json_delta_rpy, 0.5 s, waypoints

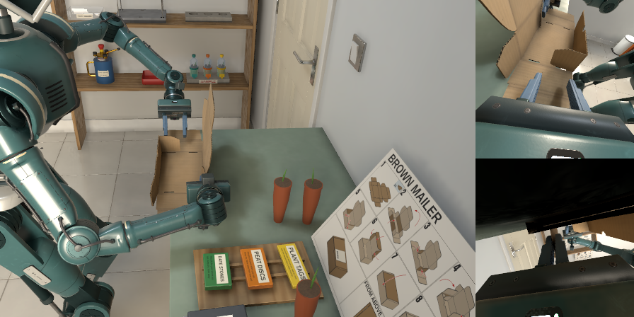R 488 -85 885, -1 95 -30, -100 -1 0, 5. L 410 176 885, 0 -86 -51, -100 0 1, 50. Base. Camera 412 -1056 1609, 14 82 -55, 99 -14 5

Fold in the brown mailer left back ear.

{"right": {"position": {"x": 0.2, "y": 0.1, "z": -0.9}, "rotation": {"roll": -0.1, "pitch": 0.0, "yaw": 0.0}, "grip": 0.00}, "left": {"position": {"x": 119.5, "y": 28.2, "z": 5.9}, "rotation": {"roll": -13.0, "pitch": -0.4, "yaw": 8.8}}, "base": {"forward": 0.0, "left": 0.1, "turn_left": 0.0}}
